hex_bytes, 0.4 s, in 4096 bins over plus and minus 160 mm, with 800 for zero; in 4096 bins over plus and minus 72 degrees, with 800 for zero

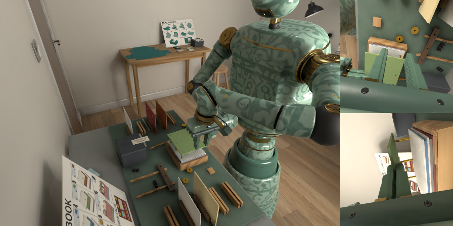R 90 604 761, -91 3 -41, 3 100 2, 3. L 100 500 569, -4 99 12, -92 1 -40, 30. Base. Camera 699, -1 54 84, 100 2 0

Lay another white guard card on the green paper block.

7F783E807800800800FFBC28B408347FB897802C38800800800
